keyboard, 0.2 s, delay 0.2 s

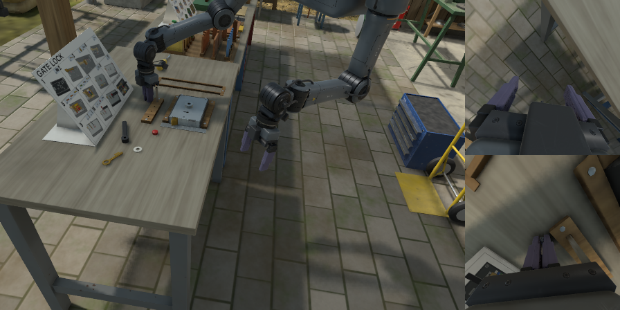R -296 748 1233, 0 100 0, 79 0 -61, 8. L 132 653 777, -15 98 -9, -54 0 84, 94. Base. Camera 761, 6 64 76, 100 -10 0

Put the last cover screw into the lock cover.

R> a1 r4 e4 x8
